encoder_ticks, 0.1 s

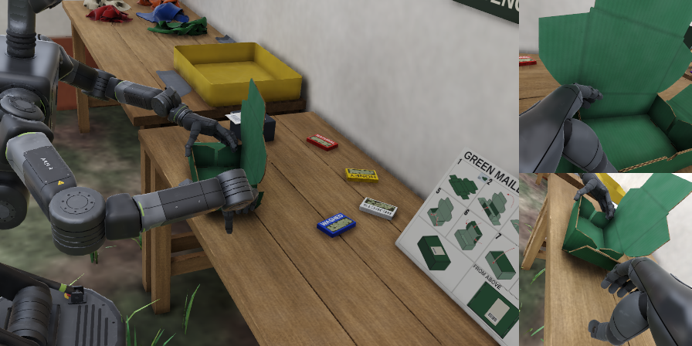R joints 73 66 -65 86 123 -64 -63, 515 -297 87, 7 21 -98, 31 92 22, 50, tips 15 14 124, 21 80 126, 4 80 125, -12 80 122, -28 82 109. L joints 44 49 -51 113 47 -28 71, 518 71 77, 10 -82 -57, -98 1 -18, 96, tips 16 23 118, 21 -113 121, 4 -117 119, -10 -112 119, -29 -109 99. Torso joints 208. Base. Camera 276 -1412 851, 22 84 -49, 97 -21 9
2880,2794,1310,3028,3444,1317,1336,50,15,14,124,21,80,126,4,80,125,-12,80,122,-28,82,109,2553,2610,1472,3338,2584,1732,2858,96,16,23,118,21,-113,121,4,-117,119,-10,-112,119,-29,-109,99,208,0,0,2048

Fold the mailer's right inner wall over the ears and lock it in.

2881,2794,1309,3028,3443,1317,1337,50,15,14,124,21,79,126,4,80,125,-12,80,122,-28,82,109,2552,2607,1468,3330,2589,1735,2856,96,15,22,118,21,-113,121,4,-117,119,-13,-111,120,-28,-108,99,207,0,0,2048
